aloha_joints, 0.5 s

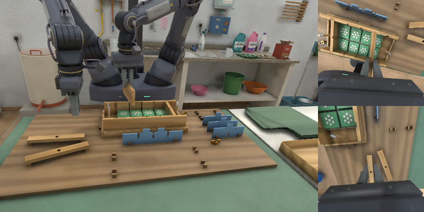R joints 9 33 16 91 -33 63 -70, 502 -231 141, 0 0 -100, 100 1 0, 17. L joints -25 39 26 95 -32 68 76, 377 -57 185, 0 1 -100, 19 -98 -1, 11. Torso joints 539. Base. Camera 1114 -108 452, -87 22 -43, 21 98 7
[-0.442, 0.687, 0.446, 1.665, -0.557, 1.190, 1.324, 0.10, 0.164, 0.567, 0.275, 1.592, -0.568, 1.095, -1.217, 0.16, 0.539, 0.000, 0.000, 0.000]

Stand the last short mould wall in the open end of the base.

[-0.487, 0.860, 0.464, 1.572, -0.639, 1.151, 1.240, 0.00, 0.165, 0.566, 0.275, 1.592, -0.567, 1.096, -1.218, 0.16, 0.539, 0.000, 0.000, 0.000]
